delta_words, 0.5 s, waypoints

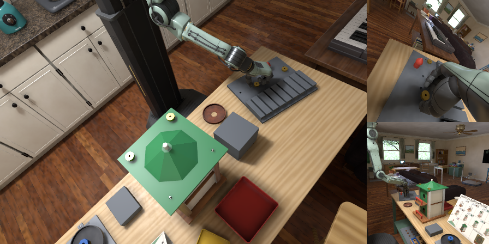R 209 878 717, 0 100 0, 97 0 25, 40, tips 19 27 149, 31 86 150, 8 86 150, -13 48 80. Base. Camera 915, -15 85 51, 98 18 0

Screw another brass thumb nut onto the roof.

R down 7 tipaway 0 close 4t500504500i500497500m500496500r500500499 B500500500
